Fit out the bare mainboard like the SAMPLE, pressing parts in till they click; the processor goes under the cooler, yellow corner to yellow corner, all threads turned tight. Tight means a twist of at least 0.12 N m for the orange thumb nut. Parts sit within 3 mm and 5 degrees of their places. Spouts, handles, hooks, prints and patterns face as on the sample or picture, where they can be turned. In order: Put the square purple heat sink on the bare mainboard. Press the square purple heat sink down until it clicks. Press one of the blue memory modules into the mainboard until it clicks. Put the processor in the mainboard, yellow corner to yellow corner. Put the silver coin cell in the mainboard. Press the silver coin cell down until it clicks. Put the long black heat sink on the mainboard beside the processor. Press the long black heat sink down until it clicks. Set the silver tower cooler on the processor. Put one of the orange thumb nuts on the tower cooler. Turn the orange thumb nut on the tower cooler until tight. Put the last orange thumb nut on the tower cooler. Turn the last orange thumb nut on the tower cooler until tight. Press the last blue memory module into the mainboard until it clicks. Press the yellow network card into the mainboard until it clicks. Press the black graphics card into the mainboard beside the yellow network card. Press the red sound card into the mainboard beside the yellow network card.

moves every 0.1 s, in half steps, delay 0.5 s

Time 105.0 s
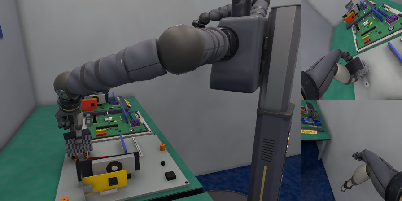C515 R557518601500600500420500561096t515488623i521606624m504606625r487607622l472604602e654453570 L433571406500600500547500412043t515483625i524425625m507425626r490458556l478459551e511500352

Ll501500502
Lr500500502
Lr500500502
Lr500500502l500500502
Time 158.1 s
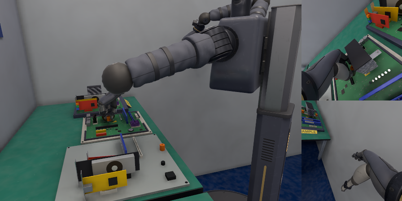C515 R557518601500600500420500561096t515488623i521606624m504606625r487607622l472604602e654453570 L445581477500600500599500517002t511465624i519440626m506455570r490459563l478459556e472522401

Lt494501500i506500500
Lt495502499i504499499
Lt501505500i499497499
Lt507507500i492494500
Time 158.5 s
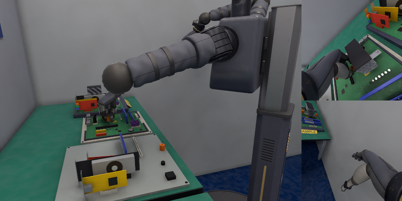C515 R558518601500600500420500561096t515488623i521606624m504606625r487607622l472604602e654453570 L445581477500600500599500517000t507463624i523441626m506455570r490459563l478459556e472522401

L502500502t512506500i488494500
Lt511503500i490498500
Lt507496499i496505499
Lt503486497i500515497
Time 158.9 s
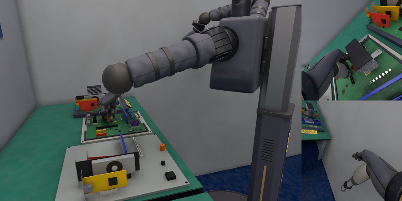C515 R557518600500600500420500561096t515488623i521606624m504606625r487607622l472604602e654453570 L445581477500600500599500517001t502464624i528441626m506455570r490459563l478459556e472522400

Lt502480494i503521494
Lt497482494i503521493
Lt497482494
L500500498t498481494
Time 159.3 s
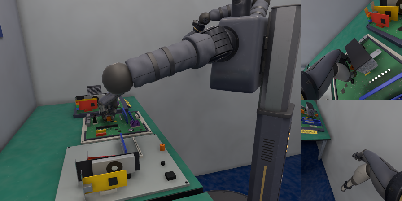C515 R557518600500600500420500561096t515488623i521606624m504606625r487607622l472604602e654453570 L445581477500600500599500517009t515470624i516435626m506455570r490459563l478459556e472522401

Li504521492
Lt500479493
L500500498t501479493
Lt502478494
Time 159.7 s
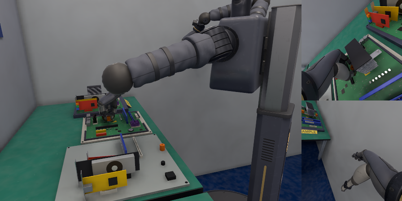C515 R557518600500600500420500561096t515488623i521606624m504606625r487607622l472604602e654453570 L445581477500600500599500517003t514465624i515439626m506455570r490459563l478459556e472522401

Li503521493
Lt503478494
Lt493497499i506505499
Lt493500499i506502499
